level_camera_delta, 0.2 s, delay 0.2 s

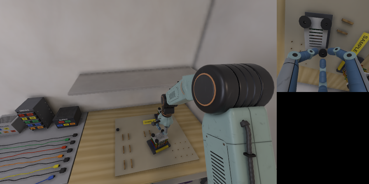R 164 611 450, 0 100 1, 1 -1 100, 28, tips 0 -22 146, 19 11 146, -19 11 147. Base. Camera 734, 0 56 83, 100 0 0

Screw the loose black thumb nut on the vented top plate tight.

R500500500500389499499t500500500i500500500m501501500 B500500500
